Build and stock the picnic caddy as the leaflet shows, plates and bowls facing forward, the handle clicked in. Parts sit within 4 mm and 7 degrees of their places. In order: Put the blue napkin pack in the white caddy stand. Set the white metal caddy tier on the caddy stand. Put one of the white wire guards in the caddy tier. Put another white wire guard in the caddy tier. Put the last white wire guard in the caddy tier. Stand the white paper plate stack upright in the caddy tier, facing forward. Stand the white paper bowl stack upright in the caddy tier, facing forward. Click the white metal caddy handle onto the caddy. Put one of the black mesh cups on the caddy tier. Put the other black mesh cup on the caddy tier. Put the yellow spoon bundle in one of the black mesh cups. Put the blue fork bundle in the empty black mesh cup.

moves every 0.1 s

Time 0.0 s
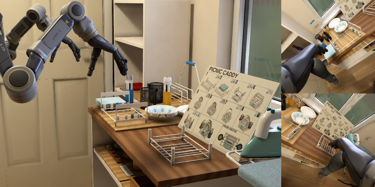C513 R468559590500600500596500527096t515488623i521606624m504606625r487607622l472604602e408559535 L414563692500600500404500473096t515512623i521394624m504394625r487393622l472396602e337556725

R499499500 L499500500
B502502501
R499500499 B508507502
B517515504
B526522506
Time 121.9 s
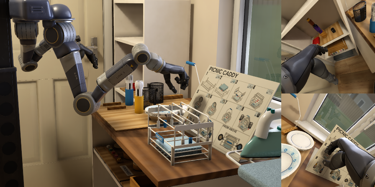C513 R539587650531594516585466539023t514528625i524566626m507566625r490540566l478539559e445599633 L426587783500600500416500446096t515512623i521394624m504394625r487393622l472396602e344580791

R504509523499473502500
R503508521498472502500e522486488
R502507521497471503500
R502507520496472503500
R503507521495473502500
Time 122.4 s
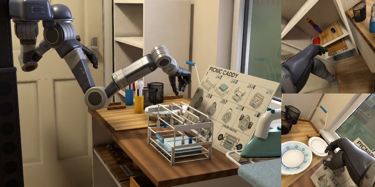C513 R541592662515596523555473579023t514528625i524566626m507566625r490540566l478539559e458591628 L426587783500600500416500446096t515512623i521394624m504394625r487393622l472396602e344580791

R503507522494473502500
R502506521493473502500
R502506521492473502500
R502507522491474501500
R501507522490474500500
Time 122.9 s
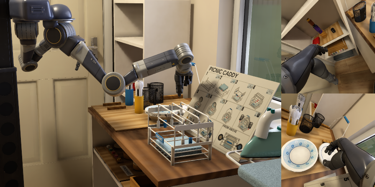C513 R543597674501599513510487599023t514528625i524566626m507566625r490540566l478539559e474577630 L427587783500600500416500446096t515512623i521394624m504394625r487393622l472396602e344580791

R500507522489475499500
R500506522489475498500
R500507521488475497500
R499507521487476495500
R499507521488476494500
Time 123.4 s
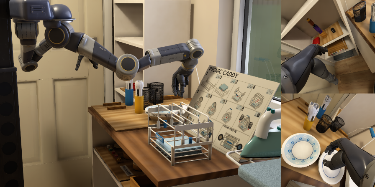C513 R544601685503600491463510592023t514528625i524566626m507566625r490540566l478539559e485562643 L427587783500600500416500446096t515512623i521394624m504394625r487393622l472396602e344580791

R499507520488476492500
R498507519488476491500
R497508519489477490500
R497508518490477489500
R497509517490477488500
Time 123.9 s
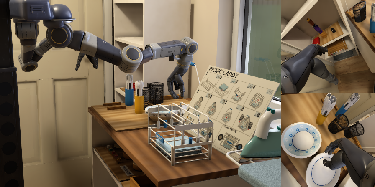C513 R544605695527593476431537563023t514528625i524566626m507566625r490540566l478539559e487557655 L426587783500600500416500446096t515512623i521394624m504394625r487393622l472396602e344580791

R497509517491478487500e497504508
R497512518493481488500
R497514517496485491500
R499514511498491495500
R499513505
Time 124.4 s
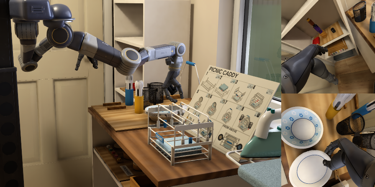C513 R545612704551583477424556534023t514528625i524566626m507566625r490540566l478539559e485560659 L426587783500600500416500446096t515512623i521394624m504394625r487393622l472396602e344580791

R499508500500500499500
hold
hold
R499499499
R499500499
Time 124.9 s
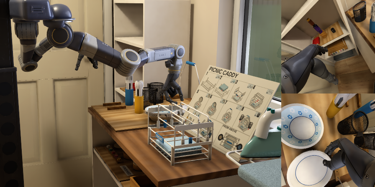C513 R545614704552582477425557534023t514528625i524566626m507566625r490540566l478539559e485561659 L426587783500600500416500446096t515512623i521394624m504394625r487393622l472396602e344580791

R499505499
R500512499500500501500
R500515499
R499514499
R499513498
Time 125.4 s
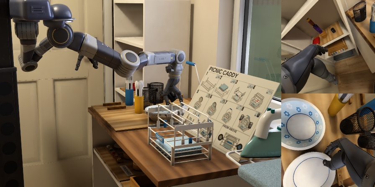C513 R545621704551583477424556534023t514528625i524566626m507566625r490540566l478539559e484563660 L426587783500600500416500446096t515512623i521394624m504394625r487393622l472396602e344580791

R501511498
R503506498
R504502498
R503500498
hold
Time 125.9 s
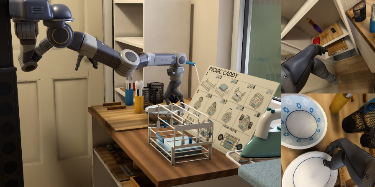C513 R547623703551583477424556534023t514528625i524565626m507565625r490540566l478539559e484562662 L426587783500600500416500446096t515512623i521394624m504394625r487393622l472396602e344580791

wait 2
Rt501506500i500495500m500497501
Ri500494500m500496501
R499501499t500506500i500493500m500495500
Rt500501500i500499500m500494500
Ri500500499m500494499
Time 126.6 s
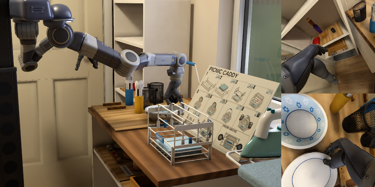C513 R547624703551583477424556534015t515531625i524561626m507560626r490540566l478539559e484562662 L426587783500600500416500446096t515512623i521394624m504394625r487393622l472396602e344580791

Rt501509497i499494498m499497498
Rt502518494i498490497m499495496r500500497l501501498
Rt502524492i498488497m499492496
Rt502522492i498489496m500491496r500500497l501501497
Rr500500497
R498500500i498488496r500500497l500500498
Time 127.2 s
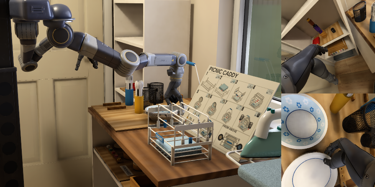C513 R547624703551583477424556534012t515533624i524559626m507560625r490540562l479540556e484562662 L426587783500600500416500446096t515512623i521394624m504394625r487393622l472396602e344580791

Rr500500497l500500498
R498500499
R498500499r500501497l500501498
R498499499
R499493499
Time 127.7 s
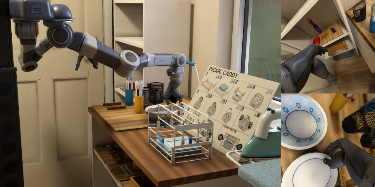C513 R546624703551583477424556534012t515533624i524559626m507560625r490540559l479541553e484563662 L426587783500600500416500446096t515512623i521394624m504394625r487393622l472396602e344580791

R499485499r500501498l500501498
R499477499
R499473499
R499472499t503521493r499501499
R499472500501501500500
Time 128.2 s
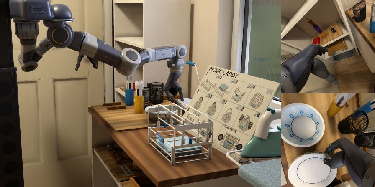C513 R546612703551583477424556534010t514533624i524558626m507559624r490542556l478542551e485560660 L426587783500600500416500446096t515512623i521394624m504394625r487393622l472396602e344580791

R500468500502504502500
R500464500503508504500i498491496m499494498r500501500
R499465500504512505500
R499470500505515506500
R500473500506516506500
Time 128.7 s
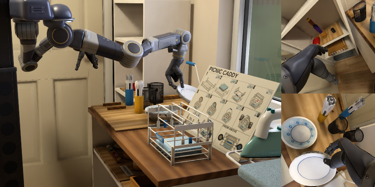C513 R546595704540588475427547550010t514533625i523558625m506559624r490543556l478542551e488552661 L426587783500600500416500446096t515512623i521394624m504394625r487393622l472396602e344580791

R500475500507516506500
R499476499507516506500
R499476499507516505500e504488495
R499475499508517504500
R499475499508517504500
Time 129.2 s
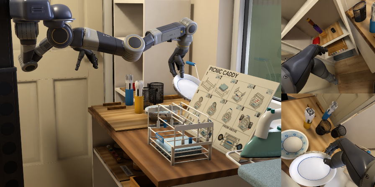C513 R546582704523595479443531576010t514533625i523558625m506559625r490543556l478542551e490546658 L426587783500600500416500445096t515512623i521394624m504394625r487393622l472396602e344580791

R499475499508516503500
R498476499509516502500
R497476499509516502500
R497476498509516502500
R497476497509516501500
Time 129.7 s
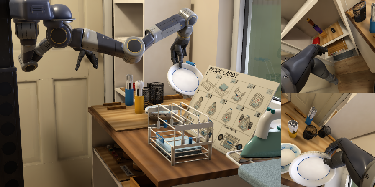C513 R545569704514598490468514594010t514533625i523558625m506559625r490543556l478542551e490548652 L426587783500600500416500446096t515512623i521394624m504394625r487393622l472396602e344580791

R497477496509516501500
R497477494509516500500
R496479493508515500500
R497486495505509500500
hold
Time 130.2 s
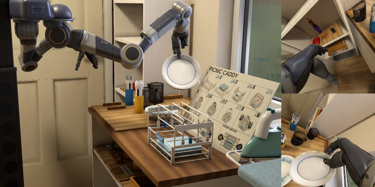C513 R543559702512599501494500600010t514533625i523558625m506559625r490543556l478542551e489553647 L426587783500600500416500446096t515512623i521394624m504394625r487393622l472396602e344580791

hold
hold
hold
hold
R497491493504507499500
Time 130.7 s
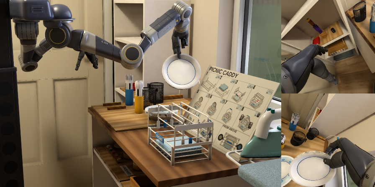C513 R544559702512599501494500600010t514533625i523558625m506559625r490543556l478542551e489553647 L427587783500600500416500446096t515512623i521394624m504394625r487393622l472396602e344580791

R497484486507514498500
R497484480509517497500e493516481
R497486479509516497500e492517481
R498489478509516497500
R498492477508516496500
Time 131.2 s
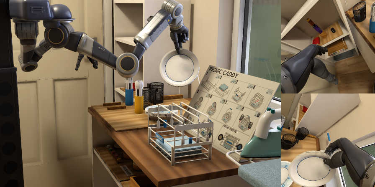C513 R543552694518598511519485597010t514533625i523558625m506559625r490543556l478542551e485562638 L426587783500600500416500446096t515512623i521394624m504394625r487393622l472396602e344580791

R499493477507516495500
R498494477507516495500
R498494476507516494500
R499495476507516494500
R499496477506516494500
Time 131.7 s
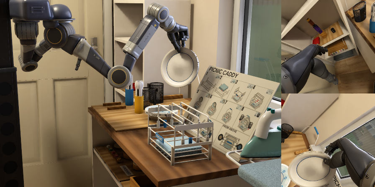C513 R543549682533593517545469584010t514533625i523558625m506559625r490543556l478542551e477573632 L426587783500600500416500446096t515512623i521394624m504394625r487393622l472396602e344580791

R499497477506516493500
R499497477505516493500
R498497477505516493500
R498497478504516492500
R499498477504517491500
